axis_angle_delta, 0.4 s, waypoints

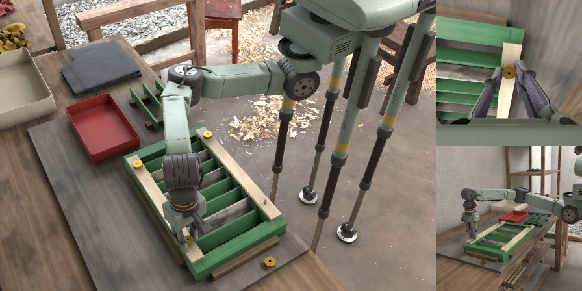R 758 233 101, 0 0 -100, 100 9 0, 25. Base. Camera 1007 747 981, -39 -59 -71, -83 56 0

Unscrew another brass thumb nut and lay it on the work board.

position: 0.0 0.1 0.0; rotation: 0.01 0.01 1.00 56.4; gripper: 0.0
base: 0.0 0.0 0.0
